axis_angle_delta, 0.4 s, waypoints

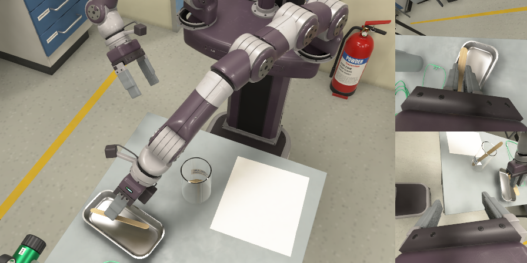R 392 -198 143, 30 64 -71, 92 2 40, 94. L 716 -111 66, 52 -42 -74, -84 -9 -54, 17. Camera 1015 242 893, -56 -26 -79, -40 91 -1

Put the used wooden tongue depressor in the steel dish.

right position: 0.0 0.0 0.0; rotation: -0.67 -0.74 -0.08 0.1
left position: 0.0 0.1 -0.7; gripper: 1.1
